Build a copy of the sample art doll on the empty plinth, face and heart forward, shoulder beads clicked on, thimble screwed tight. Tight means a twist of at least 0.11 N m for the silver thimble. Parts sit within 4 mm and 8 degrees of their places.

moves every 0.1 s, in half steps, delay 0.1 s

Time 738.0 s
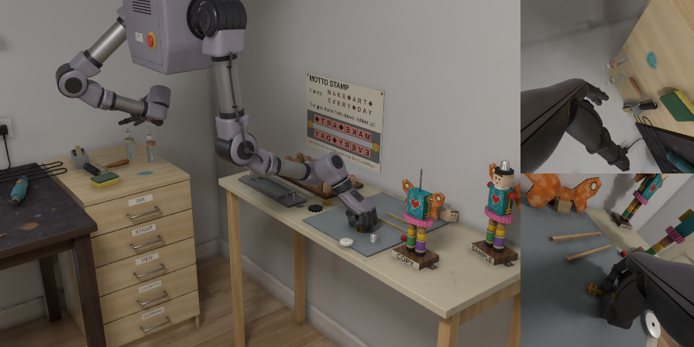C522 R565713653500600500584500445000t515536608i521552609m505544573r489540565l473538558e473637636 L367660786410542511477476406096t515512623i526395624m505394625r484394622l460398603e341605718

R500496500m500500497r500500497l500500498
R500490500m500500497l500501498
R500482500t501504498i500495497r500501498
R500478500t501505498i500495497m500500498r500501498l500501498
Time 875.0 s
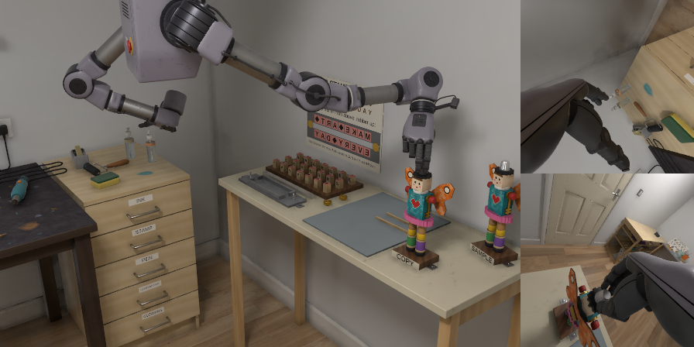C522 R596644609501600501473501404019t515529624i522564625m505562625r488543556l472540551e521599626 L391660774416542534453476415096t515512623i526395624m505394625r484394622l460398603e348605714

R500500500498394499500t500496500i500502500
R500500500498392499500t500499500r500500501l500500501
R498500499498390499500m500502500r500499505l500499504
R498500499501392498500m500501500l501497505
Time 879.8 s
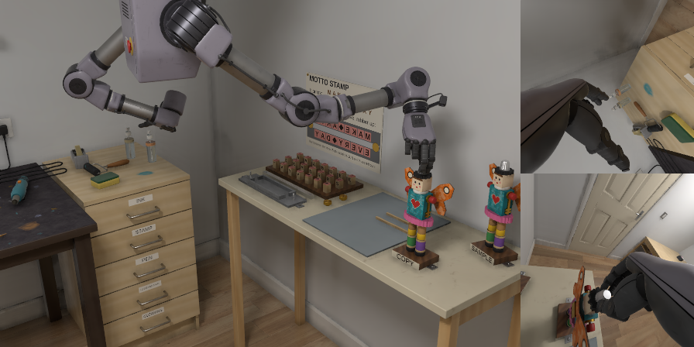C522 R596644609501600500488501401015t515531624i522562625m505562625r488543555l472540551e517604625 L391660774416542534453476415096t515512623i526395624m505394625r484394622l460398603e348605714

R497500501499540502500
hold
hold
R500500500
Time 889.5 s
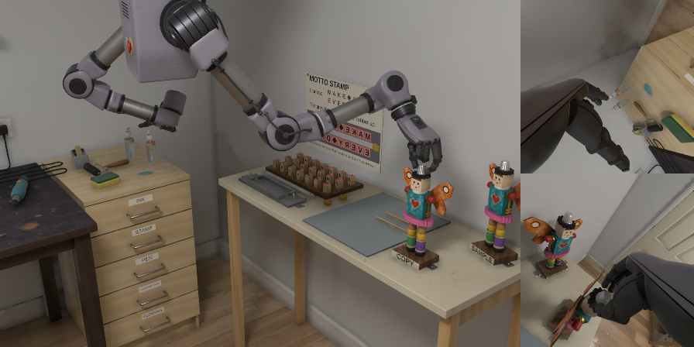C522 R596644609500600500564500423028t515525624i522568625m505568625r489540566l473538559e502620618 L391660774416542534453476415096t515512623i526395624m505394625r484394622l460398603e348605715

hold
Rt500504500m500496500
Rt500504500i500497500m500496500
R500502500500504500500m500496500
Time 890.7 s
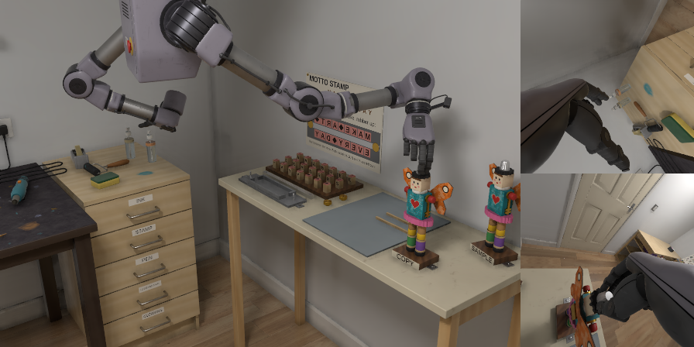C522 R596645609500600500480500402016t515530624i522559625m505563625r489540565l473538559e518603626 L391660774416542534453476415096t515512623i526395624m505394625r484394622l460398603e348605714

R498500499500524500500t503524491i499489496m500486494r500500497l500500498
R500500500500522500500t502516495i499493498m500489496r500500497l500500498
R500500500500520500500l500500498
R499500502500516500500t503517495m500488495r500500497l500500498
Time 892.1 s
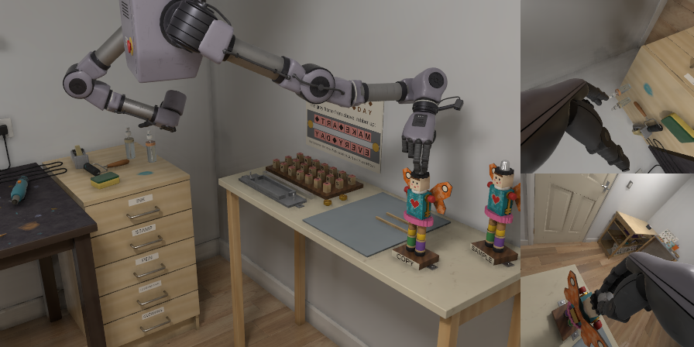C522 R596645608500600499457500410017t514530624i521559624m505564625r488541558l473539553e525592627 L391660774416542534453476415096t515512623i526395624m505394625r484394622l460398603e348605715

Rt500498500i500503500m500503500
Rt501495500i501508501m500505500r500499502l500499502
R500500500500496500500i501510501m500504500r500499505l500499504
R500500500500476500500i501508501m500501500r500499506l500499505
R499502502500450500500t501500500i500503500r500500505
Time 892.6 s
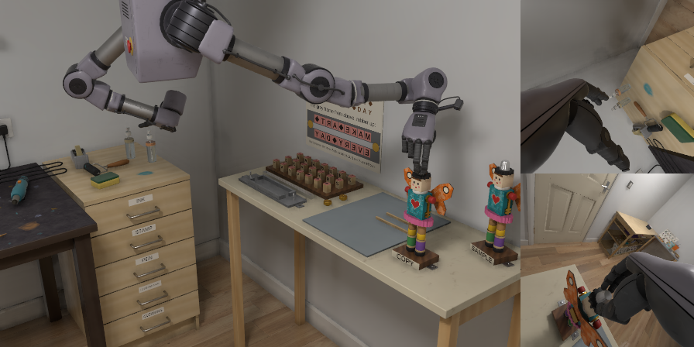C522 R596644608500600499458500409027t514526624i522566625m505569625r489540560l473538555e525592627 L391660774416542534453476415096t515512623i526395624m505394625r484394622l460398603e348605715

R497504501502420501500r500500503l500500503
R497502501500402500500i500499500
R498500499498410499500r500500501
R498500499498430499500
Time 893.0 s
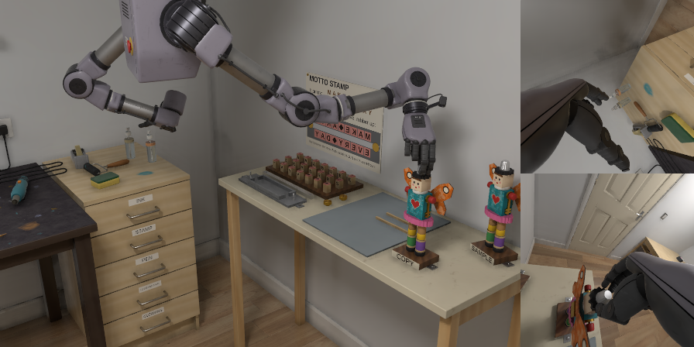C522 R596645609500600500507500400028t515525624i522569625m505568625r489540565l473538559e513609624 L391660774416542534453476415096t515512623i526395624m505394625r484394622l460398603e348605715

R501498498500460500500
hold
hold
hold
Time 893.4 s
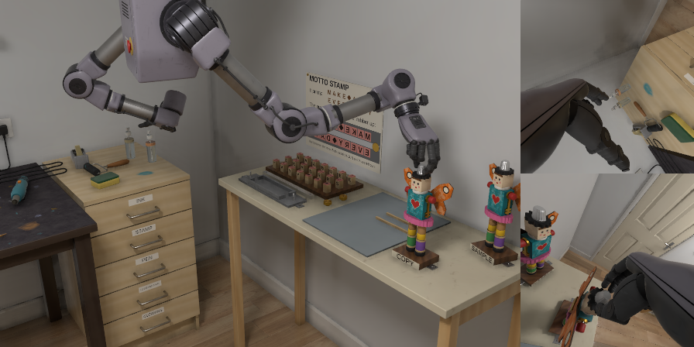C522 R595644609500600500540500408028t515526624i522569625m505568625r489540566l473538559e507616621 L391660774416542534453476415096t515512623i526395624m505394625r484394622l460398603e348605715

R500502500i500498500m500498500
Rt500503501i499494500m500495500
Rm500495500
Rt500504500i499494500m500495500
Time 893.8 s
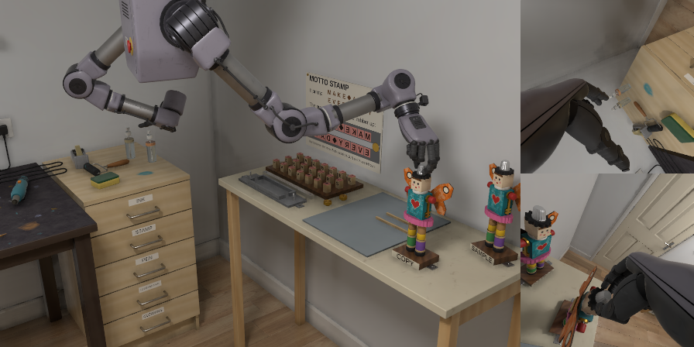C522 R595645609500600500540500408023t515527624i522565626m505565625r489540566l473538559e507616621 L391660774416542534453476415096t515512623i526395624m505394625r484394622l460398603e348605715

Rt500505500i499494500m500495500
Rt500505500i499494500m500495500
R499502502500508500500t500504499i500497499m500498499
R499502502500518500500t501515495i499493497m500494497r500500498l500500498
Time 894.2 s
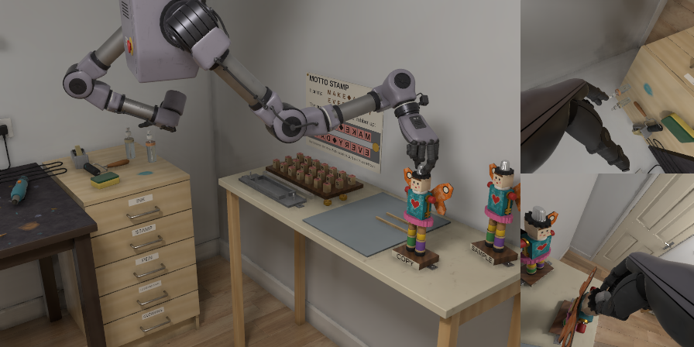C522 R595645609500600500539500408017t515529625i522560626m505561626r489540566l473538559e507616621 L391660774416542534453476415096t515512623i526395624m505394625r484394622l460398603e348605715

R499502502500526500500t503525490i499488495m500490494r500500497
R500500500500530500500t504527490i499486495m500488494l500500497
R500500500500532500500t504527490i499485495m500486494r500500497
R500500500500534500500t505526490r500500497l500500498
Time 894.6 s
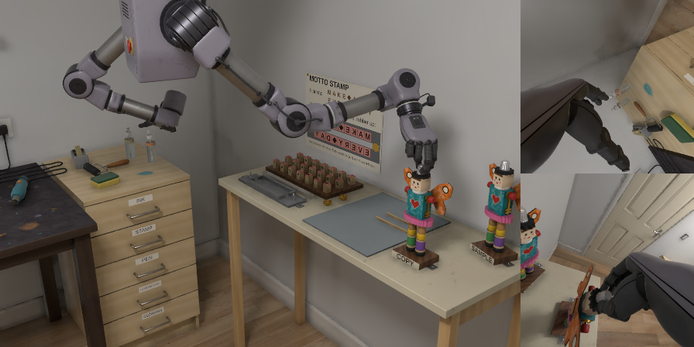C522 R595645609500600500521500402015t513531624i522560625m505561625r489540563l473538557e510613623 L391660774416542534453476415096t515512623i526395624m505394625r484394622l460398603e348605714

R500500500500532500500l500500498
R500500500500532500500t507527490r500500497l500500498
R498500499500532500500
R498500499500532500500r500501497l500501498
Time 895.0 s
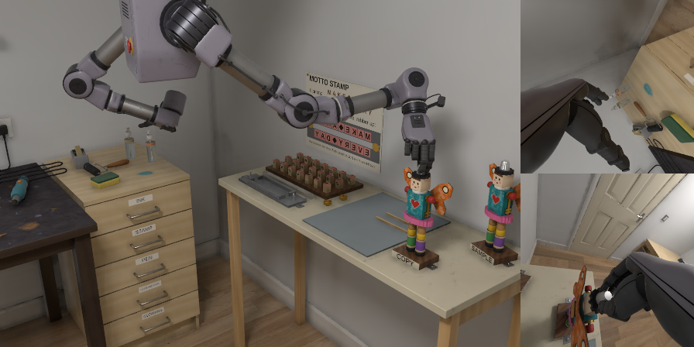C522 R596645609501600500498500400015t513531624i522559626m505561626r489540559l473538554e515607625 L391660774416542534453476415096t515512623i526395624m505394625r484394622l460398603e348605714

R500500500500532500500
R499500502502532501500
R499500502502532501500m500486493r500501499l500501498
R500500500500532500500
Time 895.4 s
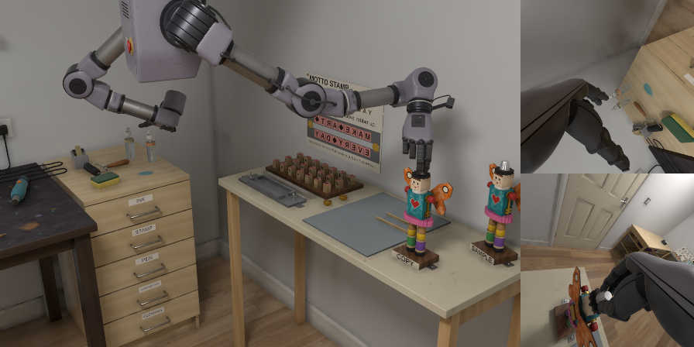C522 R595645609501600500475500403015t513531624i522559626m505561626r488541557l473539553e520601626 L391660774416542534453476415096t515512623i526395624m505394625r484394622l460398603e348605714

R500502500500528500500
R499502502502522501500t508527489r500501499l500501499
R499500502502512501500
hold
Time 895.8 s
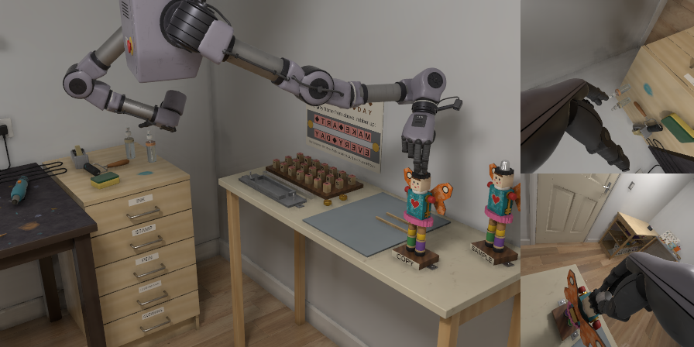C522 R595645609500600500458500409015t514531624i522559626m505561625r488543556l472540551e525592627 L391660774416542534453476415096t515512623i526395624m505394625r484394622l460398603e348605715

hold
Rt504514496i499493497m500493497
Rt499500500i500499500m500499500
Ri500501500m500501500
Rt500499500
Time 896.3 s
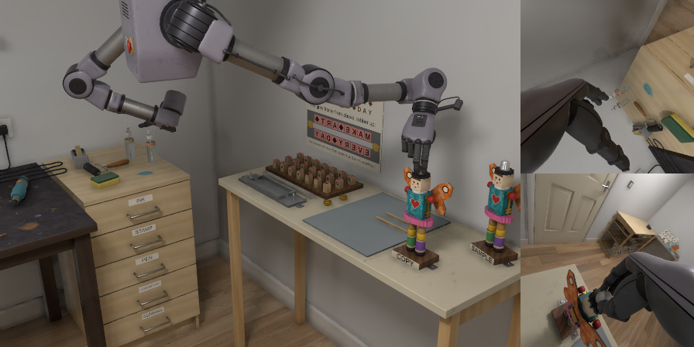C522 R595645609500600500458500409016t513530624i522560626m505561626r488543556l472541550e525592627 L391660774416542534453476415096t515512623i526395624m505394625r484394622l460398603e348605715

Ri500501500m500501500
Rt501499500i500501500
Rt501496500i500505500m500505500r500500501
R500502500500498500500t501494500i501509499m500507499r500498505l500499504
R499500502500480500500t501497500i501508499m500505499r500497506l501497505
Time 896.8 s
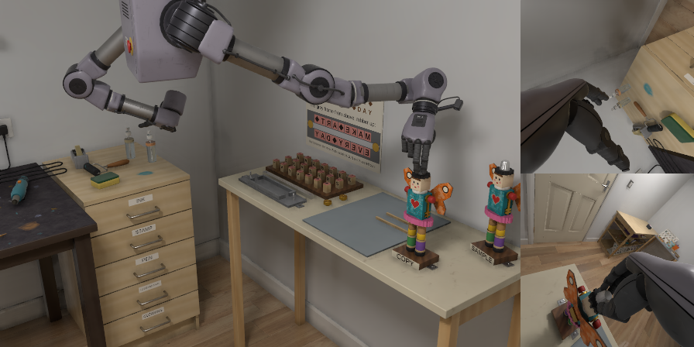C522 R595645609500600500457500409022t513527624i522563626m505564626r488543556l472541550e525592627 L391660774416542534453476415096t515512623i526395624m505394625r484394622l460398603e348605715

R499498502500460500500t501500500i500503500m500502500r500498507l501498506
R496500502500436500500i500499500r500499505l500499505
R500500500500420500500m500499500r500500504
R498502499500412500500l500500502
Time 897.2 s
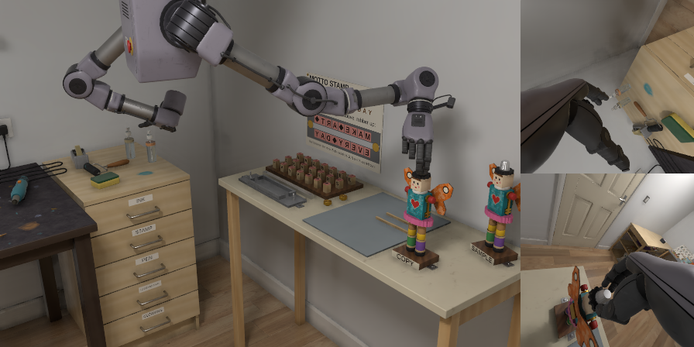C522 R595644609500600500483500401030t515525624i522570625m505569625r489540564l473538557e518602626 L391660774416542534453476415096t515512623i526395624m505394625r484394622l460398603e348605714

R500500500498410499500
R498500499498410499500
R498500499500414500500
R498500499500428500500
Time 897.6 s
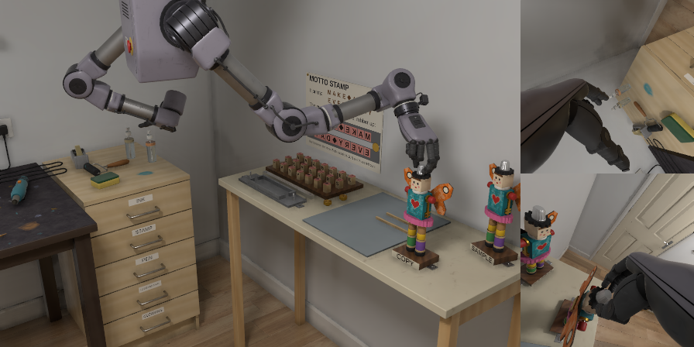C522 R595644609500600500553500415029t515525624i522569625m505568625r489540566l473538559e503619619 L391660774416542534453476415096t515512623i526395624m505394625r484394622l460398603e348605715

R499500502501446498500
R500502500501470498500
R500500500500488500500
R502500501
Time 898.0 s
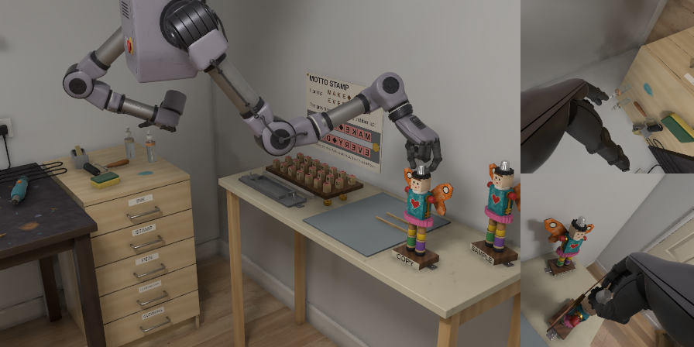C522 R595645609500600500577500436029t515525624i522569625m505568625r489540566l473538559e499623615 L391660774416542534453476415096t515512623i526395624m505394625r484394622l460398603e348605715

hold
Rt500502500i500499500m500498500
Rt500505500i500495500m500495500
R501500498503502499500
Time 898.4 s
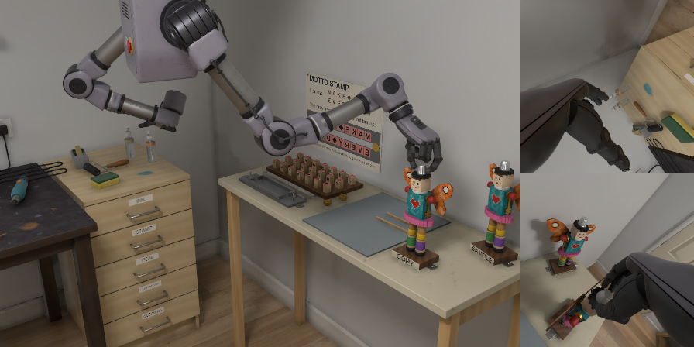C522 R595645609500600500578500437028t515525624i522568625m505568625r489540566l473538559e499623615 L391660774416542534453476415096t515512623i526395624m505394625r484394622l460398603e348605715

Rt500505500i500495500m500495500
Rt500504500i500495500m500495500
Rt500499500i500495500m500499500
R500500500500502500500t500502499i500499499m500499499
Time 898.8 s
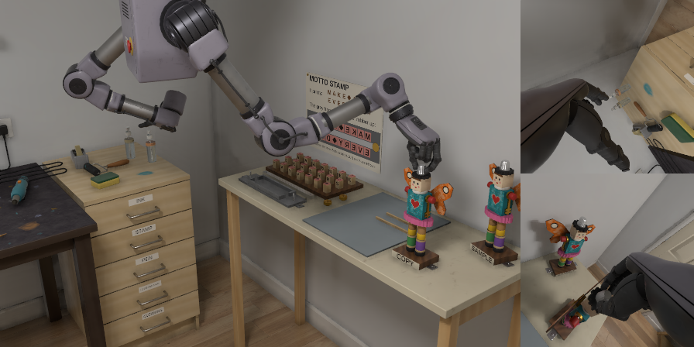C522 R595644609500600501577500436018t515530625i522562626m505563626r489540566l473538559e499623614 L391660774416542534453476415096t515512623i526395624m505394625r484394622l460398603e348605715

R500502500500520500500t501512496i500496498m500495497r500500499l500500499
R500502500500540500500t502522493i499492497m500490496r500500497l500500497
R500500500500562500500t502520494
R500500500499580502500r500500497l500500498
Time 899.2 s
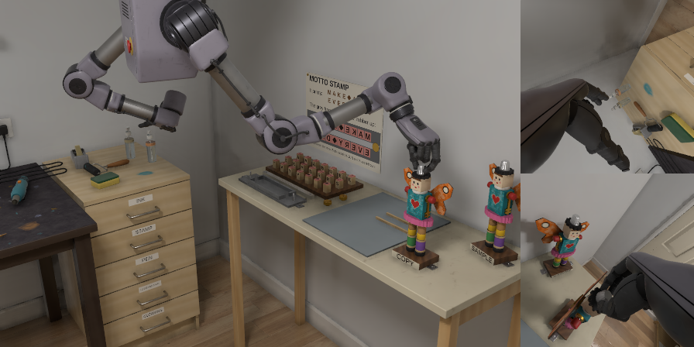C522 R595645609500600501568500426015t514531624i522561625m505562625r489540564l473538558e501621616 L391660774416542534453476415096t515512623i526395624m505394625r484394622l460398603e348605714

R500500500499588502500t505518495r500500497l500500498
R500500500499590502500t508521493i499492497m500488495l500500498
R498500499500590500500t509523492i499491497m500487494r500500497l500500498
R498500499500588500500t510526490i499490496m500485493l500501498
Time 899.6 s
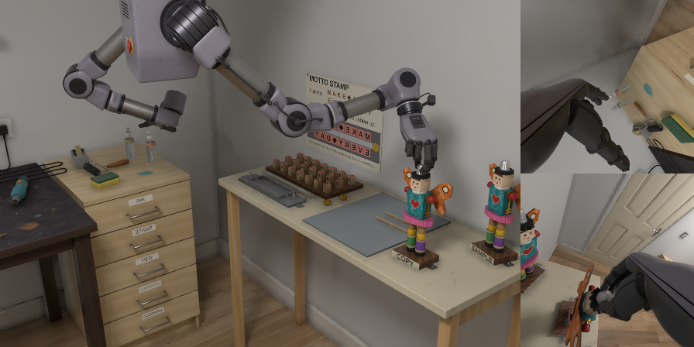C522 R595645609500600501515501401015t511532624i522560625m505563625r489540561l473538555e511611624 L391660774416542534453476415096t515512623i526395624m505394625r484394622l460398603e348605714

R498500499500562500500t506522492i499493498m500486494r500501497l500501498
R497502501499534502500t502520492m500483492l500501498
R496504502501520503500t498513494i500496499m500490496r500501498l500501498
R497504505502520501500t498514493i499492497m500488495r500501499
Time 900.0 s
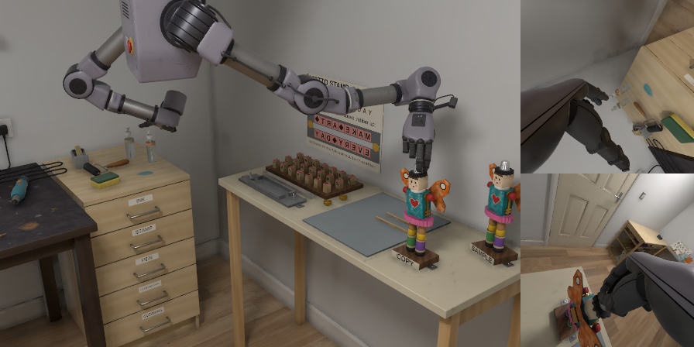C522 R596644608501600499469500405000t520544621i521555623m505559624r488541557l473539552e521598626 L391660774416542534453476415096t515512623i526395624m505394625r484394622l460398603e348605714

R497504505502518501500r500501499l500501499
R497504505502512501500t499515493r500502499
R497504505502506501500
Ri499493498m500487495
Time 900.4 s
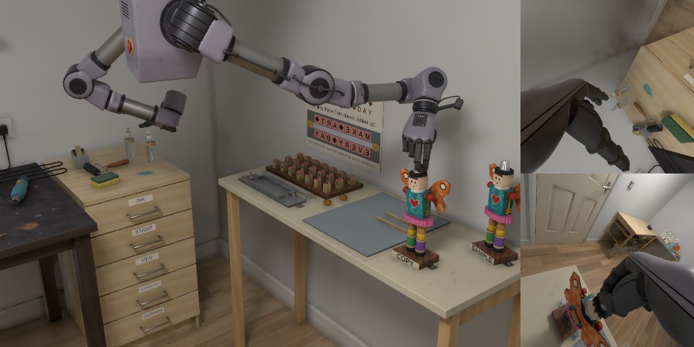C522 R596644608501600500457500410000t519544621i521554623m505559625r488543556l472540551e525592626 L391660774416542534453476415096t515512623i526395624m505394625r484394622l460398603e348605715

R496504507t500516493
Ri499492497m500486494
R496502507t500517493
R502494504t500518492i499492497m500486494
R506482501
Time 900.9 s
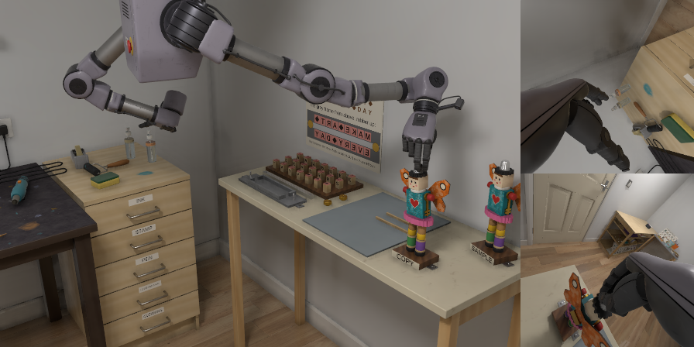C522 R596644608501600500457500410000t519543622i521553623m505559625r488543556l472540551e525591626 L391660774416542534453476415096t515512623i526395624m505394625r484394622l460398603e348605715

R508466502i499490496m500489495
R505460503t501515493i499488496m500491496
R503474502
Rt501516493
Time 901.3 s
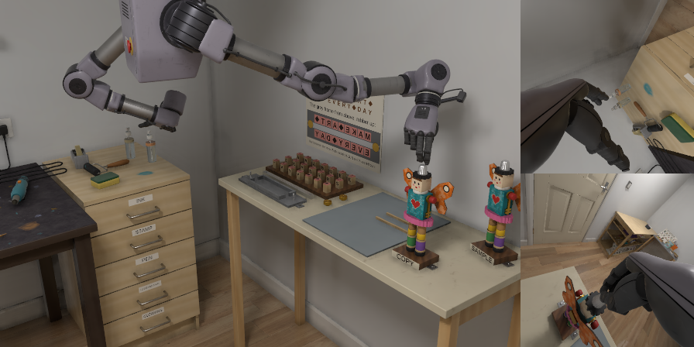C522 R597638608500600500457500410000t517547621i521555624m505549621r488543556l472540551e526590626 L391660774416542534453476415096t515512623i526395624m505394625r484394622l460398603e348605715

Rt498492504i500500501m500505504r501497511l501497509
Rt499496503i500497500m500502503
Ri500496500m500503502
Rt500503499i500497499m500499500r500500501l500501500
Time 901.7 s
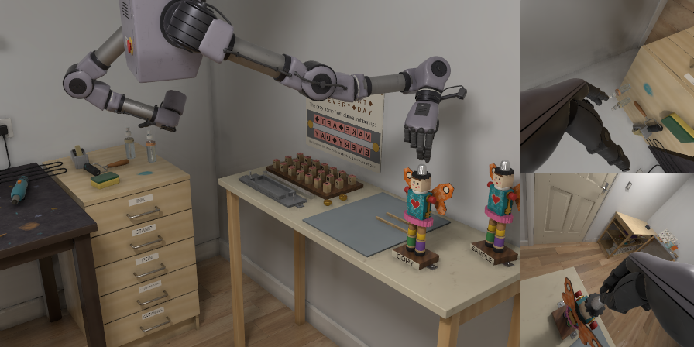C522 R597637608500600500457500410000t516542624i521555626m505551624r489540564l473537558e526590626 L391660774416542534453476415096t515512623i526395624m505394625r484394622l460398603e348605714

Rt501514495i499492497m500494497r500500497
R500500500500498500500t501517493i499491496m500492496l500500498
R500500500500490500500t501507497i500498499m500500499r500500499
R497500501500482500500t500490500i501509500m500512501r500500502l500499501
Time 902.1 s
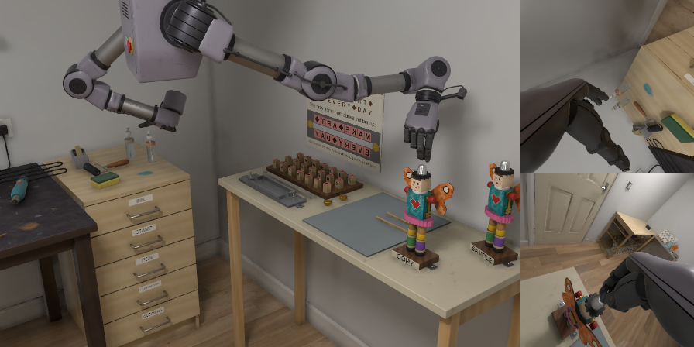C522 R597637608500600500457500410000t515544623i521553625m505549624r489540564l473538558e526590626 L391660774416542534453476415096t515512623i526395624m505394625r484394622l460398603e348605715

R497502501500474500500t500481501i501511500m500515501r500500503l500500502
R497500501500470500500t499481501i501513500m500517501
R497500501500470500500i501509500
R496500502500470500500
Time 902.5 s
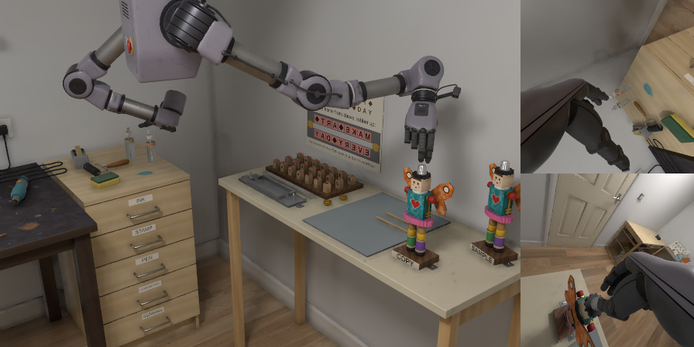C522 R596637608500600501473501404020t515529624i522564625m505564625r489540566l473538559e522597626 L391660774416542534453476415096t515512623i526395624m505394625r484394622l460398603e348605714

R497500501500470500500
R497500501500468500500i500501500
R497502501500468500500
R497502501498470499500
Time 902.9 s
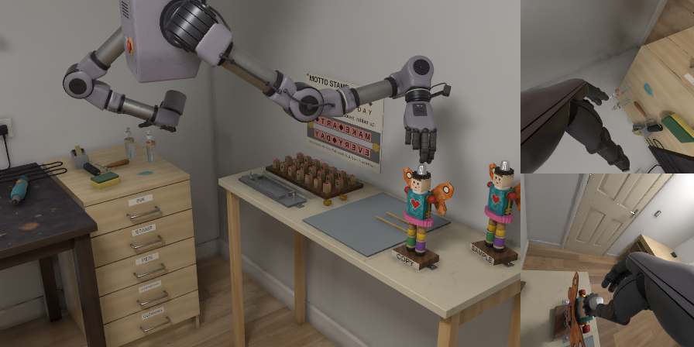C522 R596637608500600501498501400030t514525624i522569625m505570625r489540566l473538559e516606625 L391660774416542534453476415096t515512623i526395624m505394625r484394622l460398603e348605714

R497500501498470499500
R497500501500472500500
R498500499500476500500
R500504500500482500500
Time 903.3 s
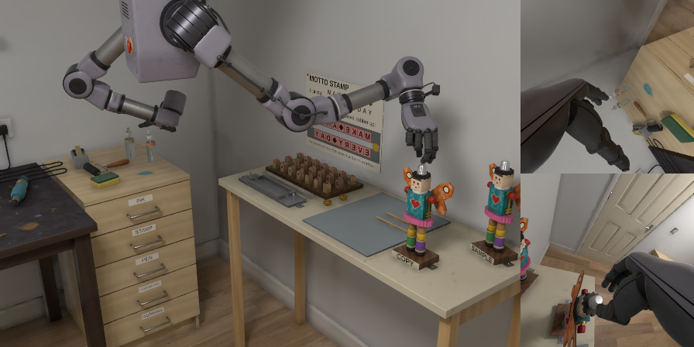C522 R595637609500600500517500401030t514524624i522569625m505570625r489540566l473538559e512610624 L391660774416542534453476415096t515512623i526395624m505394625r484394622l460398603e348605714

R500518500500490500500
R500528500
R498536499
R500532500500500500500
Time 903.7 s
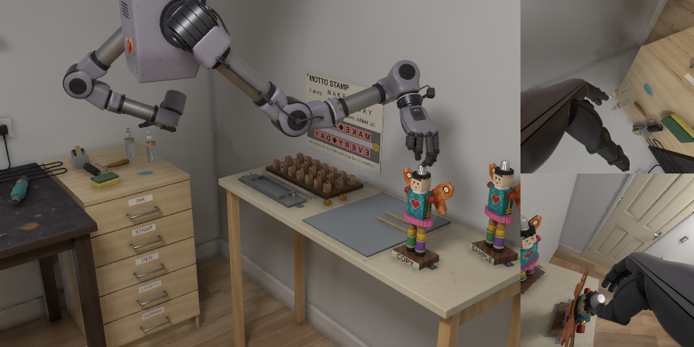C522 R595640608500600500526500403030t514524624i522569625m505570625r489540566l473538559e510612623 L391660774416542534453476415096t515512623i526395624m505394625r484394622l460398603e348605715

R500520500
hold
R500500500
hold
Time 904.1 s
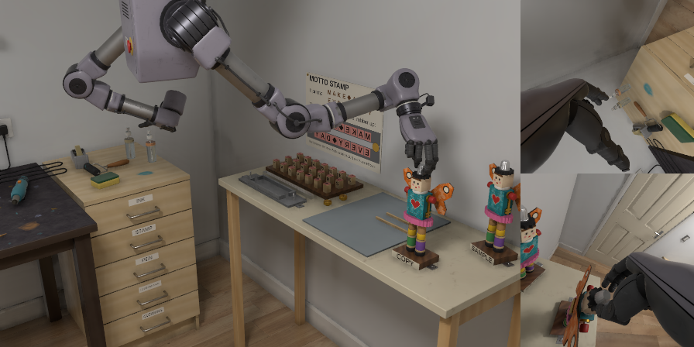C522 R595645608500600500526500403030t514524624i522569625m505570625r489540566l473538559e509613623 L391660774416542534453476415096t515512623i526395624m505394625r484394622l460398603e348605715

Rt501501500i500498500m500499500
Rt501504500i500496500m500496500
R501500503i500496500
Ri500495500m500496500
Rt500503500i500495500m500496500
Ri500495500m500496500
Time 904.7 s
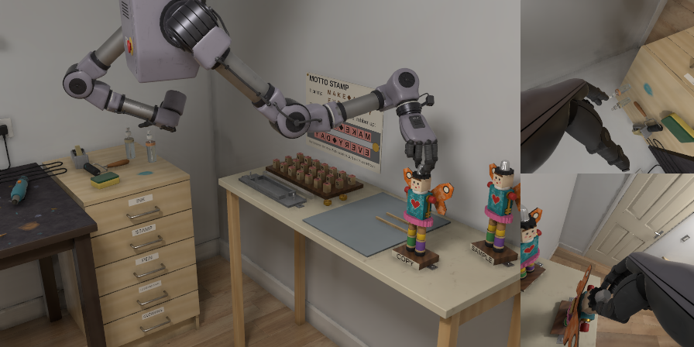C522 R595645609500600500526500403022t515528624i522565625m505566625r489540566l473538559e509613623 L391660774416542534453476415096t515512623i526395624m505394625r484394622l460398603e348605715

Rt500503500i500500499m500496500
Rt500498500i500501499m500496500
R500500500500504500500t499500500i500498500m500501500
R500500500500522500500t501511497i499493499m500496498r500500498l500500499
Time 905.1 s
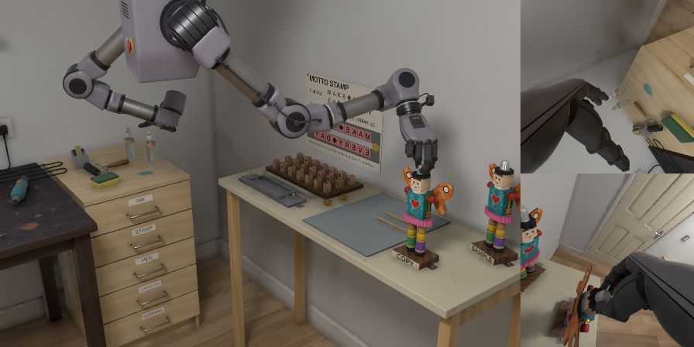C522 R595645609500600500525500403020t515528624i522564625m505561625r489540566l473538559e509613623 L391660774416542534453476415096t515512623i526395624m505394625r484394622l460398603e348605715

R500500500500544500500t502519494i499489497m500492496r500500497l500500497
R500500500500568500500t501512497i499493498m500495498r500500497
R500500500500578500500t502513497i499492498m500494498r500500497l500500498
R500498500499556502500t503515496i499491497m500492497r500500497l500500498
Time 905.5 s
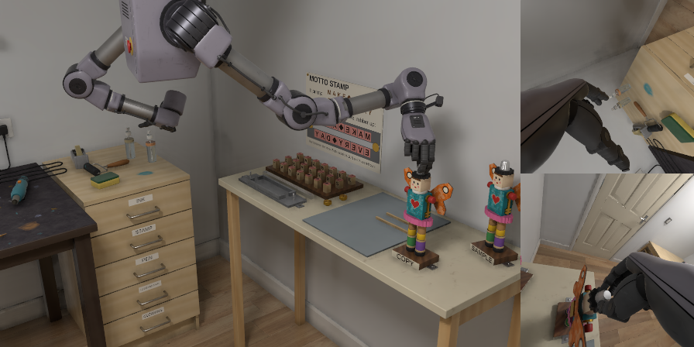C522 R595645609500600500497500400015t514531623i522561625m505561625r489540564l473538557e515606625 L391660774416542534453476415096t515512623i526395624m505394625r484394622l460398603e348605714

R497498501499532502500t505517495r500500497l500500498
R497500501500522500500t506518494i499491497m500490496r500500497l500500498
R500500500502522501500t507521493i499490497m500489495r500501497l500501498
R500500500502518501500t507523491i499489496m500488494r500501497l500501498
